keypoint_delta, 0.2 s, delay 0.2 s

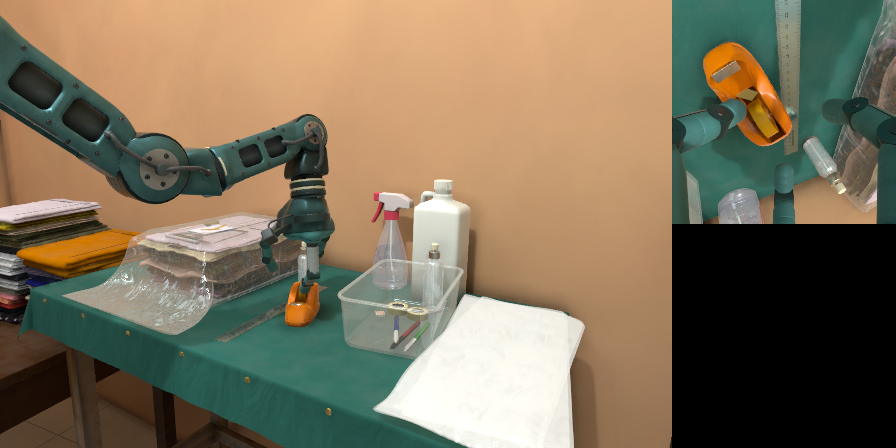R -70 266 861, -18 91 38, -37 -42 83, 70, tips 0 -43 152, 37 22 153, -37 21 153. Camera 351, 0 21 98, 100 0 0

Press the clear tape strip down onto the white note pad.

R500508501502501495498498503t500499500i500501500m500501500
